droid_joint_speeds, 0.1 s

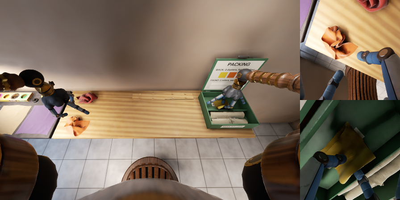R joints 62 88 -128 72 -77 64 6, 609 -619 58, -19 0 -98, -98 0 19, 29, tips 0 -25 179, 146 0 157, 0 24 179, -144 0 159. L joints 86 104 -118 119 -91 59 15, 481 533 207, 0 -1 -100, 97 -26 1, 54, tips 0 36 179, 146 0 157, 0 -37 178, -146 0 158. Torso joints 459. Base. Head 0 56. Camera 107 0 871, 56 0 -83, 0 -100 0

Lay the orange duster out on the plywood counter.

[0.04, 0.08, 0.02, 0.10, 0.02, 0.03, 0.03, 0.83, 0.000, -0.019, 0.000, 0.000, 0.000, 0.000, 0.000, 0.012, -0.001, 0.000, 0.000, 0.000, 0.00, 0.00, 0.00, -0.01, 0.00, 0.00, 0.00, 0.73, 0.000, 0.000, 0.000, 0.000, 0.000, 0.000, 0.000, 0.000, 0.000, 0.000, 0.000, 0.000, 0.000, 0.000, 0.000, 0.00, 0.00, 0.00]
